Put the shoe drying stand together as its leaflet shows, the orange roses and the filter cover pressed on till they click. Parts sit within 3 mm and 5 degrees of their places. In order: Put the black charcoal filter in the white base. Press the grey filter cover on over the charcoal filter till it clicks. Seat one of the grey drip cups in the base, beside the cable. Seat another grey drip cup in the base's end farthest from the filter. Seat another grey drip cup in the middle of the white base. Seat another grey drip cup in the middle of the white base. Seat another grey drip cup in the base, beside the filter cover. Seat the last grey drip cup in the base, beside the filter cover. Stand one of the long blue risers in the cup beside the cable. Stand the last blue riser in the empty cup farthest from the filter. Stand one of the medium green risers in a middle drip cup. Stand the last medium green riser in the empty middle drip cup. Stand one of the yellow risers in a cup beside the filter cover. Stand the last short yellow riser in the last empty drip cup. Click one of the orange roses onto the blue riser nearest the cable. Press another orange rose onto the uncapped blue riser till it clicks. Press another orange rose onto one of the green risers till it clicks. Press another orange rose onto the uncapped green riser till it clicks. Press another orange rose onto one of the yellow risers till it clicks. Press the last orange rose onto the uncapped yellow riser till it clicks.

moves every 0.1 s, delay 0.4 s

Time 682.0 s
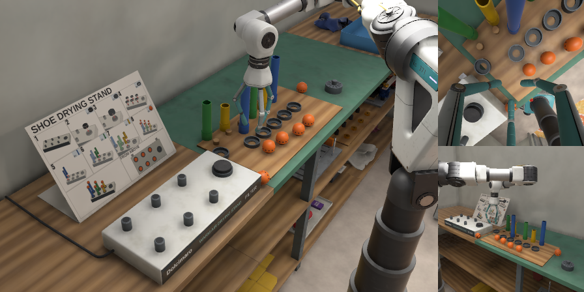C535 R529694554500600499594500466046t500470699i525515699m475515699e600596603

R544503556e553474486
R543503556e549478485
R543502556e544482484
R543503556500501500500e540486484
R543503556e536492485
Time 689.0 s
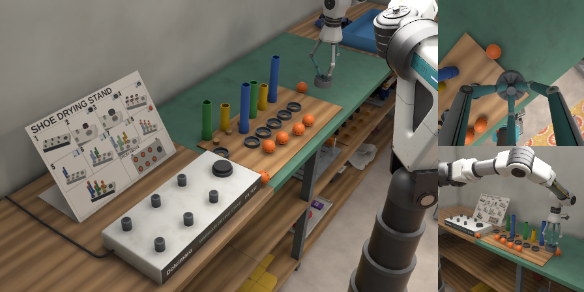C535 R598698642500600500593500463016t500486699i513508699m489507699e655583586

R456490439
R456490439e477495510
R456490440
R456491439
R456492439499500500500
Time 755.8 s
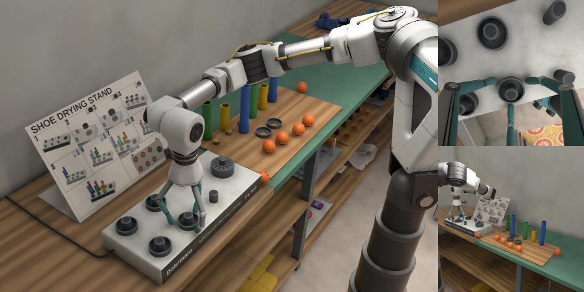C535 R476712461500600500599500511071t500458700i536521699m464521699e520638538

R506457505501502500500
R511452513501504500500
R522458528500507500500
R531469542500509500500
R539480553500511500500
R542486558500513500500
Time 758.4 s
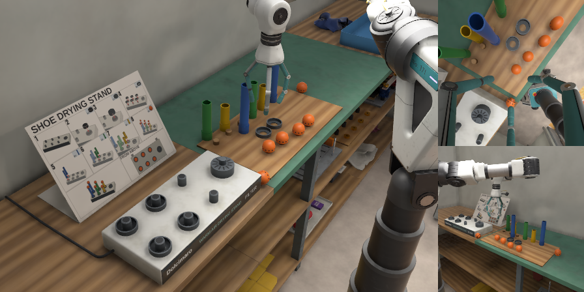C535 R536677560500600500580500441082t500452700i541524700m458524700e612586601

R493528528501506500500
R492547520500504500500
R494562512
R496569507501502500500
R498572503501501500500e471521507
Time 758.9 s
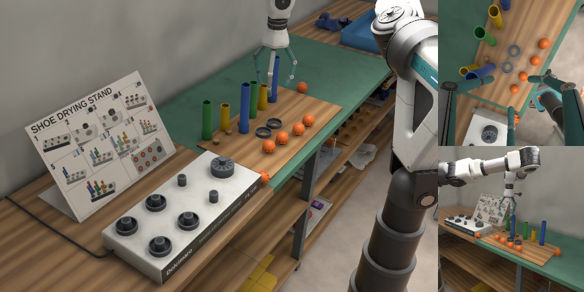C535 R540678581500600500571500429082t500452700i541524700m458524700e623581598

R499570501e470523506
R500559500e477521505
R501545499
R501527498
R501514498
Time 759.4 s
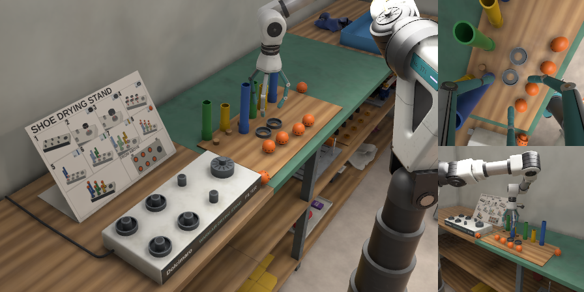C535 R538705585501600500569499427082t500452700i541524700m458524700e613587601

hold
hold
hold
hold
hold
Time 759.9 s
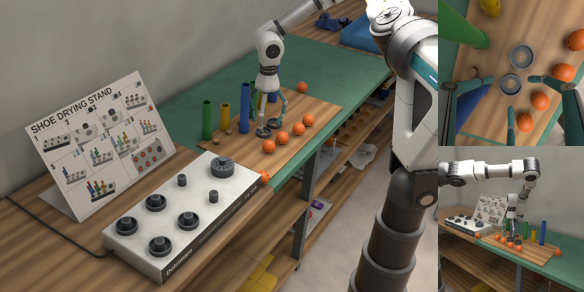C535 R538717585501600500569500427082t500452700i541524700m458524700e607592602

hold
R500499498
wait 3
R501509499t500503500i498498500m503499500
R501518499499500501500t500505500i496497500m504498500
R501523499t500505500m504498500
R501521499t500505500i495497500m504497500
R501514499t500505500i495497500m505497500
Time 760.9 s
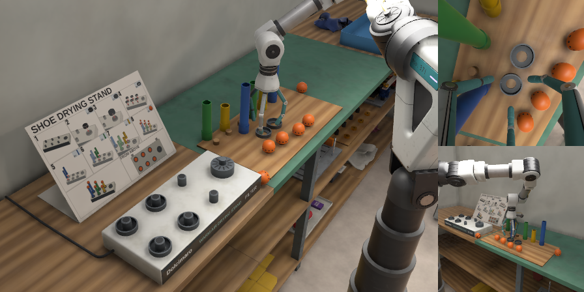C535 R538717585500600500569500427082t500452700i541524700m458524700e607592602

Rt500505500i495497500
Rt500505500i495497500m505497500
Rt500505500i495497500m505497500
Rt500505500i495497500m505497500
Rt500505500i495497500m505497500
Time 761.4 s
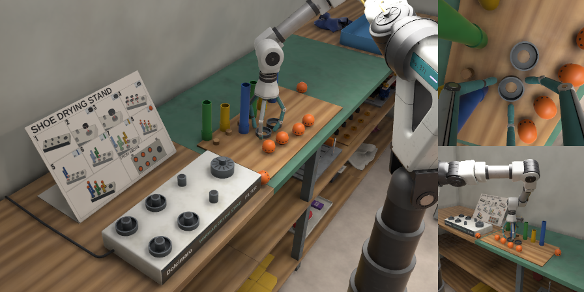C535 R538724585500600499569500427066t500461700i534519700m465520700e604594603

Rt500501500i498499499m502499499
Rt500505499i493496498m508496498
Rt500509497i487493496m513493496
Rt500512497i484491496m516491496
hold
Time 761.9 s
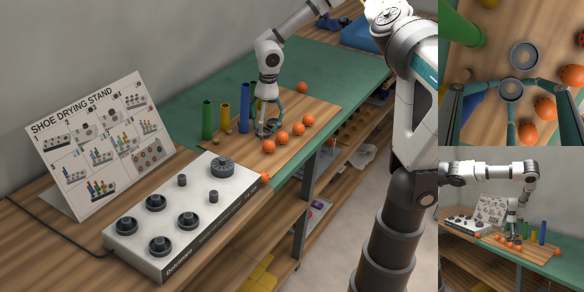C535 R538724585500600500569500427055t500467700i529517700m470517700e604594603

Rt500510498
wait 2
R501487499
R502473498
R507457491
R514449482
R521447470
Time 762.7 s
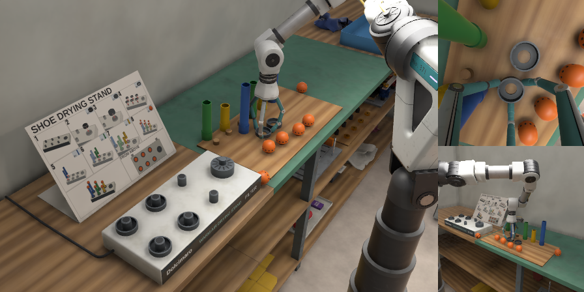C535 R538724585500600500569500427052t500468699i528516699m471517699e604594603

R524450462e532480494
R517456453500501499500
R504461448
R486467445
R472472445
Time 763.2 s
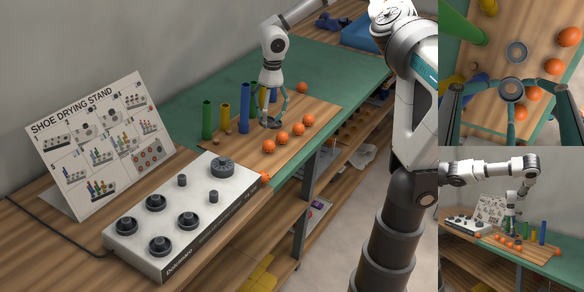C535 R542706579499600500569501427052t500468699i528516699m471517699e615585601

R461477446
R456481449500501499500
R452483451
R450486452
R448487453
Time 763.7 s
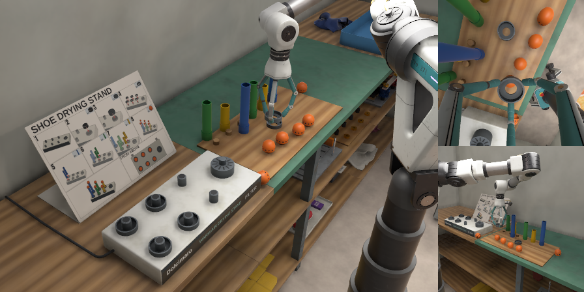C535 R539691558500600500568500427052t500468699i528516699m471517699e607590602

R447489453
R447490453500501501500
R448493453e435529470
R448495453i484493496m515492496e437522466
R448499453
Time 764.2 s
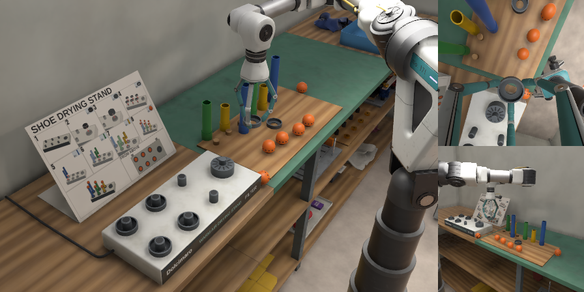C535 R518685539501600500567499426052t500468699i528516699m471517699e578608599

R447503453
R448509454500501500500
R449514455
R451521457
R457531462
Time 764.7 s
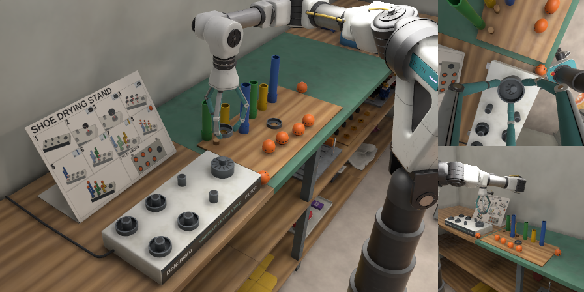C535 R496682521501600500567499426052t500468699i528517699m471517699e551619585

R465540469
R478542480
R489537489
R497525496
hold
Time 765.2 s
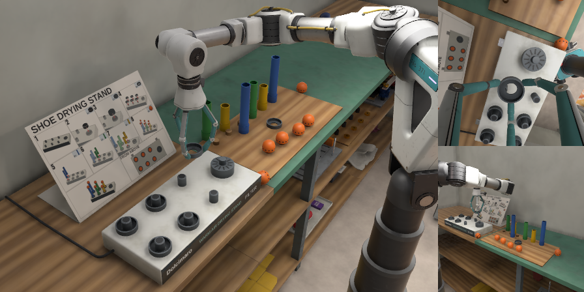C535 R475690504502600500566498425052t500468699i528517699m471517699e533626567

hold
hold
hold
hold
hold
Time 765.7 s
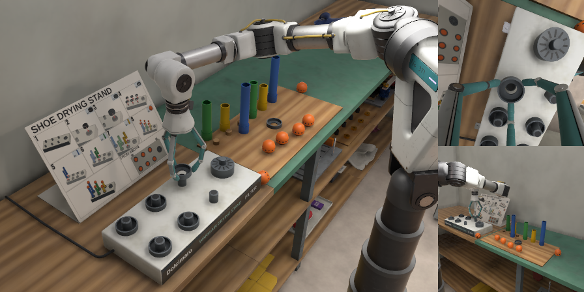C535 R470702501501600500566499425052t500468699i528517699m471517699e532630564

R501501499
R501502500500500501500i485491496m516493496
R502504500
R502505500
R502507500
R501507500
R501508499
R501507499
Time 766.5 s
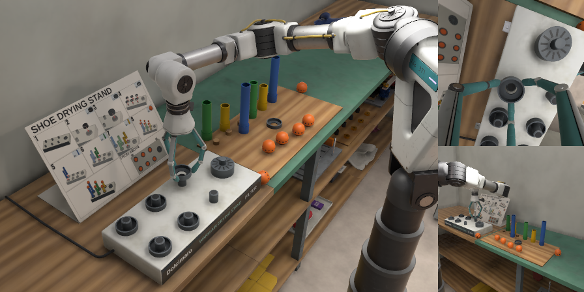C535 R470703501500600499566500425052t500468699i528516699m471517699e532630565

R501508499
R501508499i484493496
R501508499
R501508499
R501507499
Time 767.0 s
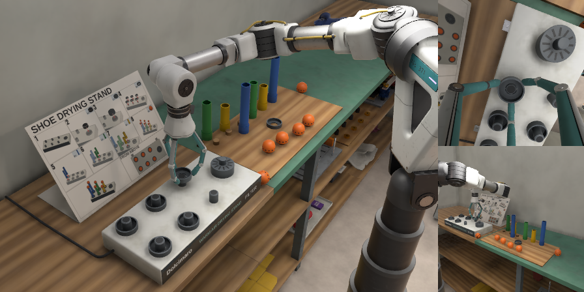C535 R470706501500600500566500425052t500468699i528516699m472517699e533631564

R502507499
R501507499
R501508499
R501508499m515492496
R501508499
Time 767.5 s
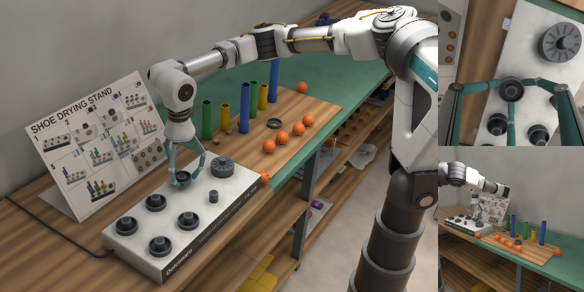C535 R470709501500600500566500425052t500468699i528516699m471517699e533633564

R501508499
R501508499
hold
R501500499
hold
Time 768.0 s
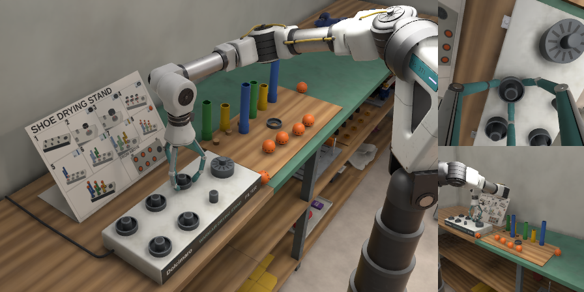C535 R470712501500600499566500425052t500468699i528516699m471517699e533634564

hold
hold
hold
hold
Rt500507499i488495498m510494498
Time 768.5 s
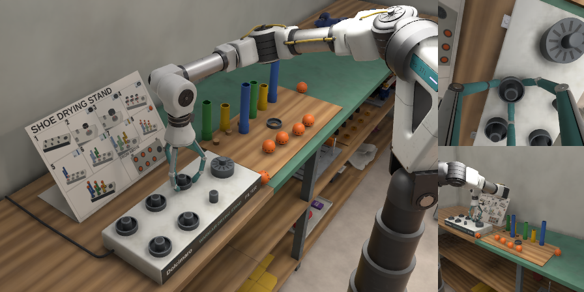C535 R470712501500600499566500425052t500468699i528516699m471517699e533634564

Rt500502500i497499500m503498500
Rt500499500i501500500m499500500
Rt500499500i501500500m499501500
Rt500498500i502501500m499501500
Rt500498500i502501500m498501500
Rt500494500i506503500m495503500
Rt500493500i507504500m495503500
Ri506504500m496502500
Rt500497500i502502500
hold
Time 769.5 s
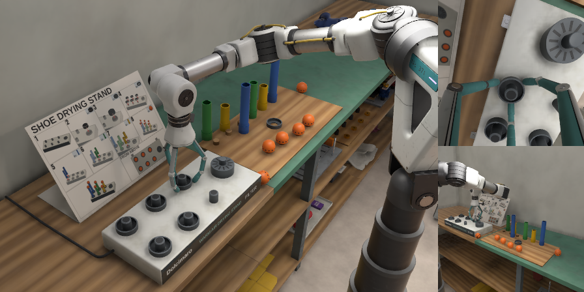C535 R470712501500600500566500425061t500464699i532518699m468519699e533634564

hold
R501487500t500496500i503501500m496502500
R502473500t500494500i505502500m495503500
R507456503
R515449508500501500500
R528451518501502500500
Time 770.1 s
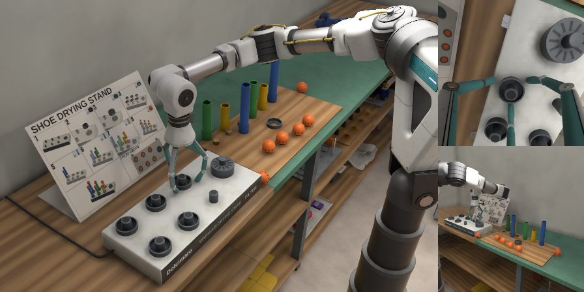C535 R470711501500600500566500425073t500457699i537522699m463521699e533634564

R541459527501503500500
R551468534501503499500
R555473537500503499500
R556479538500503499500
R556482539500503499500
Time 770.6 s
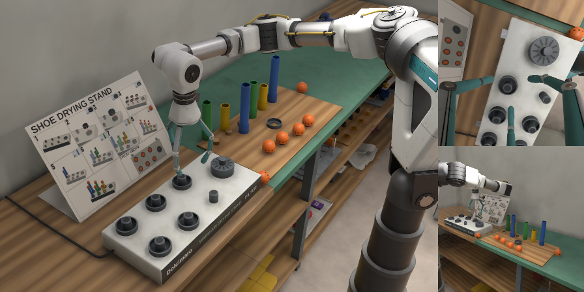C535 R477693505499600500565501424082t500452699i541524699m459524699e537626572

R556487541500503499500
R556490543500503499500
R556494545500504499500
R555497546500504499500
R553501547
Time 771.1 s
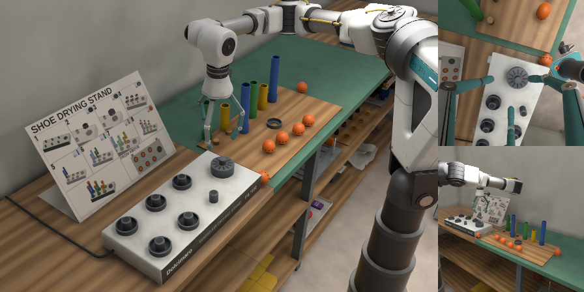C535 R499684521499600500562501421082t500452699i541524699m459524699e557618589

R552504548500503499500
R549507550500503499500
R547509552500504499500e576454506
R543513554500504499500e571457500
R538516556500504500500
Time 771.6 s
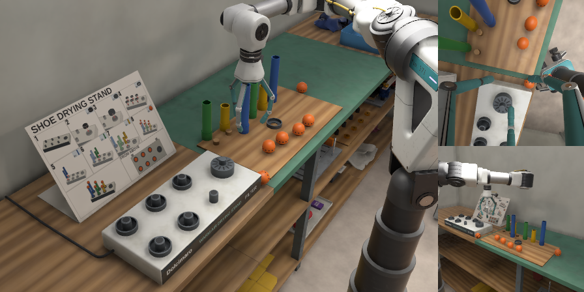C535 R522683540499600500558500418082t500452699i541524699m459524699e586603601

R533520559
R528523561501503500500
R522526562501503500500
R517529562501504500500e522490495
R514531562500504500500e513496497
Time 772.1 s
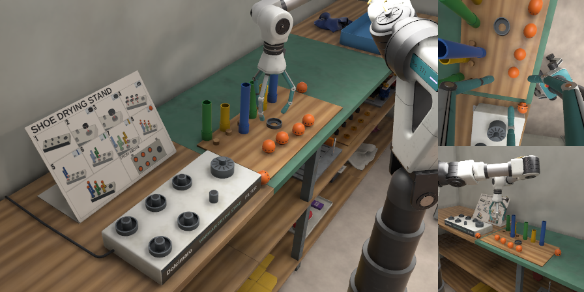C535 R539688562500600500553500415082t500452699i541524699m459524699e613586601

R512533560e508504500
R511540554501503500500
R508546543
R505546528
R503539514
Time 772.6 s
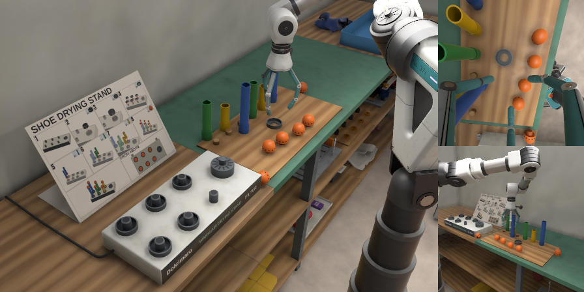C535 R547700588500600500549499413082t500452699i541524699m459524699e622581599

R502524504
R501512500
hold
hold
hold
